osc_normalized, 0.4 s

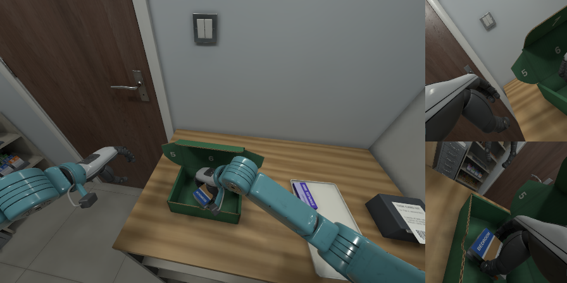R 465 4 47, 4 -1 -100, 74 67 3, 56, tips 16 11 125, 21 81 125, 4 81 125. L 488 248 152, 33 -24 -91, -92 13 -37, 46, tips 15 -17 124, 21 -77 126, 4 -78 125. Base. Head -2 42. Camera 167 -3 550, 74 -3 -67, -4 -100 0

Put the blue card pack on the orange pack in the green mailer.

[0.012, -0.001, -0.064, 0.000, 0.011, 0.000, 0.15, 0.000, 0.000, 0.000, 0.000, 0.000, 0.000, 0.000, 0.000, 0.000, 0.000, 0.000, 0.000, 0.000, 0.000, 0.000, 0.04, 0.000, 0.000, 0.000, 0.000, 0.000, 0.000, 0.000, 0.000, 0.000, 0.000, 0.000, 0.000, 0.000, 0.000]
